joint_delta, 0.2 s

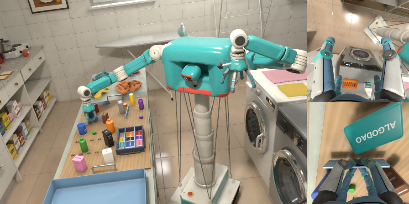R joints 18 60 -5 62 -121 88 61, 397 -650 48, 1 0 -100, -22 98 0, 6, tips 0 -9 124, 9 0 124, 0 11 123, -12 0 123. L joints 74 80 -32 120 -63 115 -25, 328 322 422, 0 0 -100, 0 -100 0, 126, tips 0 73 123, 73 0 123, 0 -73 123, -73 0 123. Torso joints 568. Base. Camera 1483 644 996, -72 -50 -47, -51 85 -12

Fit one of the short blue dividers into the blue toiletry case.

R492534516557528541510494t500527479i466500468m500463468r535500470 B500500500
